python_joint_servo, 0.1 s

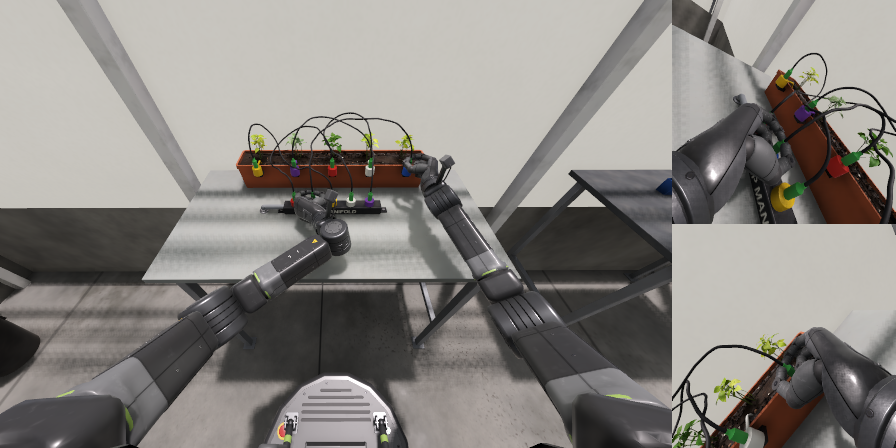R joints 44 24 -29 70 -6 -19 127, 741 -232 130, 76 64 -12, 65 -76 2, 0, tips 21 37 105, 20 52 107, 7 45 63, -10 43 56, -22 42 51. L joints 45 5 -59 75 -41 -83 166, 647 71 70, 96 -16 -22, -16 -99 0, 0, tips 20 -37 105, 19 -52 107, 6 -45 62, -10 -43 56, -22 -42 51. Torso joints 266. Base. Head 0 45. Camera 95 0 534, 67 0 -75, 0 -100 0
right.servo_j([0.763, 0.426, -0.499, 1.221, -0.106, -0.325, 2.218])
right.gripper.move(0.000)
right.move_thumb(0.021, 0.037, 0.105)
right.move_index(0.020, 0.052, 0.107)
right.move_middle(0.007, 0.045, 0.063)
right.move_ring(-0.010, 0.043, 0.056)
right.move_little(-0.022, 0.042, 0.051)
left.servo_j([0.792, 0.088, -1.027, 1.308, -0.722, -1.450, 2.896])
left.gripper.move(0.000)
left.move_thumb(0.020, -0.037, 0.105)
left.move_index(0.019, -0.052, 0.107)
left.move_middle(0.006, -0.045, 0.062)
left.move_ring(-0.010, -0.043, 0.056)
left.move_little(-0.022, -0.042, 0.051)
torso.move(0.266)
base.move(0.000, 0.000, 0.000)
head.move(-0.002, 0.785)

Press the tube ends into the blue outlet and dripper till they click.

right.servo_j([0.756, 0.429, -0.503, 1.225, -0.097, -0.341, 2.216])
right.move_thumb(0.019, 0.050, 0.098)
right.move_index(0.022, 0.041, 0.100)
right.move_ring(-0.010, 0.042, 0.057)
right.move_little(-0.021, 0.041, 0.051)
left.servo_j([0.788, 0.090, -1.027, 1.309, -0.714, -1.455, 2.890])
left.move_thumb(0.019, -0.050, 0.099)
left.move_index(0.022, -0.040, 0.100)
left.move_middle(0.006, -0.044, 0.063)
left.move_ring(-0.010, -0.043, 0.057)
left.move_little(-0.021, -0.041, 0.052)
torso.move(0.264)
